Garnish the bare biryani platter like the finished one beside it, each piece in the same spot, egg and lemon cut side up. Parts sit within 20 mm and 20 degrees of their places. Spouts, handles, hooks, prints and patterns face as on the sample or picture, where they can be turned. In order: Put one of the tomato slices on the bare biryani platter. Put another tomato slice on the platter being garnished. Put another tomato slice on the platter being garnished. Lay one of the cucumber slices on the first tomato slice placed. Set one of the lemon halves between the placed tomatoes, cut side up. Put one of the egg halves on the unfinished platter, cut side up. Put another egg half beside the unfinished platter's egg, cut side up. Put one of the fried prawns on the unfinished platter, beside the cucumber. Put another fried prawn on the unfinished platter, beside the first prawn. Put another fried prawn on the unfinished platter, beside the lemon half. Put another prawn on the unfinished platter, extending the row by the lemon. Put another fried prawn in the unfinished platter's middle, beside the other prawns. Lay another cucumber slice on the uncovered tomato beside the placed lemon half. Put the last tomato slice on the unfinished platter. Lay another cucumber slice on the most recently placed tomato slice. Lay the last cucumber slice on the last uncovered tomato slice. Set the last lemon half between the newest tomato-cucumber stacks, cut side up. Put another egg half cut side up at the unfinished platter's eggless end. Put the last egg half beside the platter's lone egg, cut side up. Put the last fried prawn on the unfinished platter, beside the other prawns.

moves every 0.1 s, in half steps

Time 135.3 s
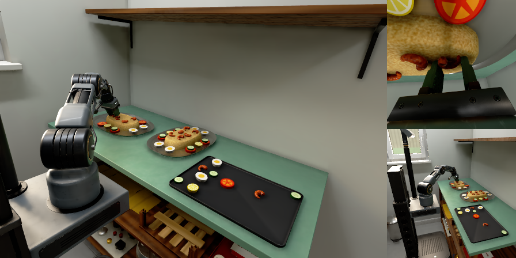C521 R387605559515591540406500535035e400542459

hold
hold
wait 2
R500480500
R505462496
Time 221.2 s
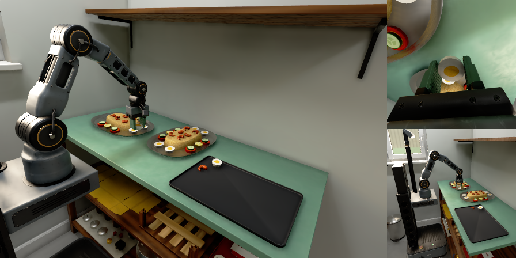C521 R435598503500600500429500430042e400500442

R406502591502494499500
R407502592501492502500
R409502592501492502500
R407500592501494502500
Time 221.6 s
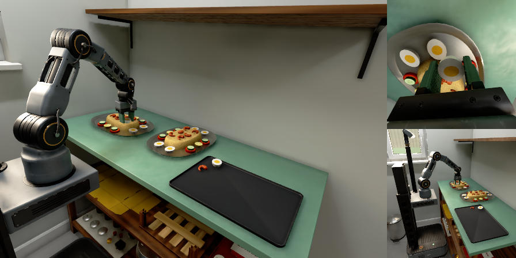C521 R416598521500600500433500426042e395503451

R406500591500494500500
R408502590500494500500
R408502590501494502500
R406502591501496502500
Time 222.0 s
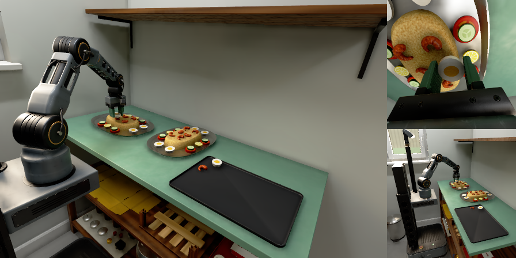C521 R396598539500600499436500424042e388510463

R408502590502496499500
R406504591502496499500
R409506587501494502500
R414512583501496502500
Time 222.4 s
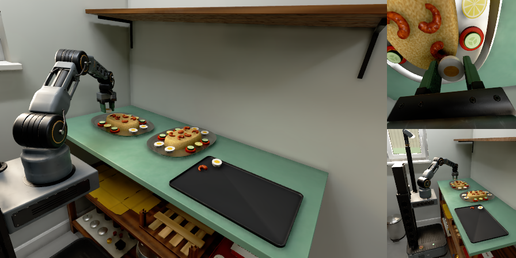C521 R377599557500600499438500421042e381522475

R425516574
R443522555502498499500
R464524537
R486516517
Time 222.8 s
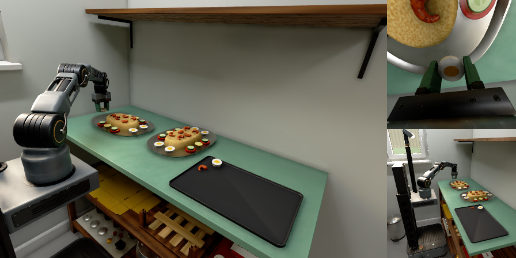C521 R366603568501600500439500421042e375537484

R496506506
hold
hold
R504516498
